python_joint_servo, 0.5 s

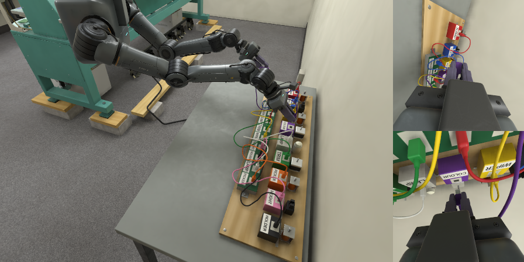R joints 59 -6 16 43 38 -45 152, 821 -351 108, 65 -28 -70, 40 92 0, 15. L joints 44 -16 -18 69 0 -58 100, 756 -68 187, 77 -33 -54, 54 -9 83, 15. Torso joints 387. Base. Camera 406 -1077 734, 1 72 -69, 100 -2 0
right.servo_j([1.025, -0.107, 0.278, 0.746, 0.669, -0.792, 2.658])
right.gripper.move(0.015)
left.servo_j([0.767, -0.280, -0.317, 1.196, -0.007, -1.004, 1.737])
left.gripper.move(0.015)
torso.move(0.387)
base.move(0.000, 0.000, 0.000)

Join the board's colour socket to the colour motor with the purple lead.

right.servo_j([1.005, -0.111, 0.300, 0.741, 0.635, -0.751, 2.674])
right.gripper.move(0.000)
left.gripper.move(0.000)
